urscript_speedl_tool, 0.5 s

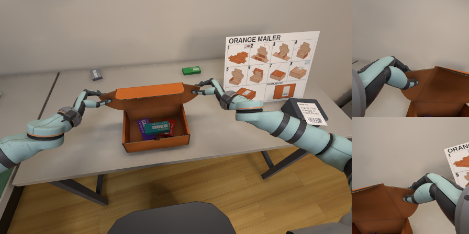R 74 408 429, -89 40 21, 14 -21 97, 1, tips 12 32 106, 18 45 106, 3 46 106. L -230 408 383, 79 41 46, 41 21 -89, 2, tips 13 -31 105, 18 -44 106, 3 -47 105. Base. Head -8 49. Camera 585, 1 80 60, 100 -1 0

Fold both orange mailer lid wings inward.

speedl(in_tool([0.000, -0.029, 0.003, -0.56, 0.00, 0.30]), a=5) # right
rq_move(255) # right
set_thumb([0.003, 0.024, -0.012]) # right
set_index([-0.003, -0.015, -0.008]) # right
set_middle([0.000, -0.001, -0.004]) # right
speedl(in_tool([0.000, 0.029, 0.001, 0.57, -0.01, -0.31]), a=5) # left
rq_move(255) # left
set_thumb([0.002, -0.025, -0.011]) # left
set_index([-0.002, 0.018, -0.008]) # left
set_middle([0.002, 0.005, -0.004]) # left
set_base([0.000, 0.000, 0.000])
set_head([0.00, 0.00])
